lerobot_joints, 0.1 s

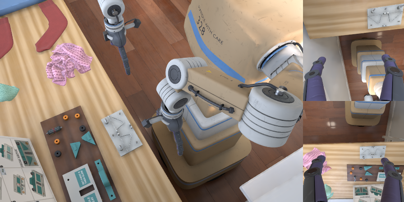R joints 130 8 -115 95 -68 36 85, 391 -122 1009, 0 0 -100, 0 100 0, 126, tips 0 -74 146, 0 74 147. L joints 128 25 -115 115 -68 26 -93, 356 202 971, 0 0 -100, 0 -100 0, 126, tips 0 75 146, 0 -74 147. Torso joints 460. Base. Camera 552 503 1778, -21 -46 -86, -90 43 -1
{"right_j1.pos": 130.2, "right_j2.pos": 8.2, "right_j3.pos": -115.0, "right_j4.pos": 94.7, "right_j5.pos": -68.2, "right_j6.pos": 36.2, "right_j7.pos": 85.1, "right_grip.pos": 100, "right_thumb_x.pos": 0.0, "right_thumb_y.pos": -74.4, "right_thumb_z.pos": 146.1, "right_index_x.pos": 0.0, "right_index_y.pos": 73.6, "right_index_z.pos": 146.7, "left_j1.pos": 127.9, "left_j2.pos": 25.1, "left_j3.pos": -115.2, "left_j4.pos": 114.7, "left_j5.pos": -68.5, "left_j6.pos": 25.7, "left_j7.pos": -92.7, "left_grip.pos": 100, "left_thumb_x.pos": 0.0, "left_thumb_y.pos": 74.6, "left_thumb_z.pos": 146.0, "left_index_x.pos": 0.0, "left_index_y.pos": -74.0, "left_index_z.pos": 146.6, "t1.pos": 460.2, "forward.pos": 0.0, "left.pos": 0.0, "turn_left.pos": 0.0}

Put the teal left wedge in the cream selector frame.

{"right_j1.pos": 130.2, "right_j2.pos": 8.3, "right_j3.pos": -115.0, "right_j4.pos": 94.8, "right_j5.pos": -68.2, "right_j6.pos": 36.2, "right_j7.pos": 85.1, "right_grip.pos": 100, "right_thumb_x.pos": 0.0, "right_thumb_y.pos": -74.4, "right_thumb_z.pos": 146.1, "right_index_x.pos": 0.0, "right_index_y.pos": 73.6, "right_index_z.pos": 146.8, "left_j1.pos": 127.9, "left_j2.pos": 25.0, "left_j3.pos": -115.2, "left_j4.pos": 114.6, "left_j5.pos": -68.5, "left_j6.pos": 25.7, "left_j7.pos": -92.7, "left_grip.pos": 100, "left_thumb_x.pos": 0.0, "left_thumb_y.pos": 74.6, "left_thumb_z.pos": 146.0, "left_index_x.pos": 0.0, "left_index_y.pos": -74.0, "left_index_z.pos": 146.6, "t1.pos": 460.2, "forward.pos": -7.9, "left.pos": -26.9, "turn_left.pos": 5.1}
